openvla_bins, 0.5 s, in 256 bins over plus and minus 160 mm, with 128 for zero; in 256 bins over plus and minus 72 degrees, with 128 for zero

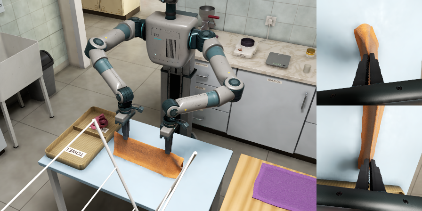R -172 167 1707, -3 84 54, -43 48 -77, 4. L 51 229 1622, -3 84 54, -43 48 -77, 5. Base. Camera 2092, 0 -81 -59

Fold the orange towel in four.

125 119 116 126 128 128 0 126 120 115 127 128 129 14 128 128 128
